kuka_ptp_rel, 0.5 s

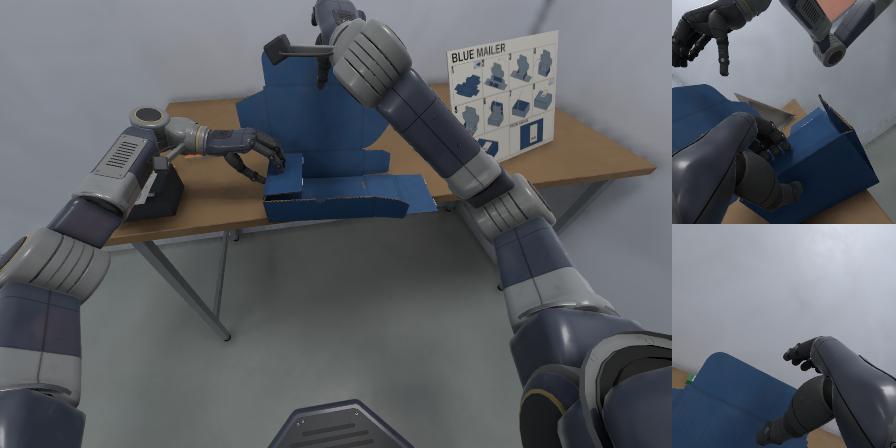R joints 19 83 -51 91 12 -71 55, 662 -61 1097, 76 14 -63, 65 -6 76, 93, tips 15 -5 125, 21 102 125, 4 103 125, -12 101 121, -28 101 104. L joints 21 81 -63 33 134 -89 -83, 612 67 879, -4 -58 -82, 6 81 -58, 41, tips 15 -19 125, 21 -74 125, 4 -75 125, -12 -75 122, -28 -77 109. Torso joints 380. Base. Head -8 48. Camera 112 -11 1240, 66 -10 -74, -14 -99 0

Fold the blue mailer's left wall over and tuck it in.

R: PTP_REL {A1 -1.25, A2 -0.28, A3 -0.28, A4 -4.56, A5 -0.86, A6 3.78, A7 -0.34}
R: GRIP(77.6)
R: SET_thumb({thumb_x 0.1, thumb_y 5.5, thumb_z -0.1})
R: SET_index({index_x 0.8, index_y -9.5, index_z -0.8})
R: SET_middle({middle_x 0.0, middle_y -9.0, middle_z 0.9})
R: SET_ring({ring_x 0.1, ring_y -8.0, ring_z -0.1})
R: SET_little({little_x 0.5, little_y -4.6, little_z 2.3})
L: GRIP(38.7)
L: SET_middle({middle_x 0.0, middle_y 1.4, middle_z 0.5})
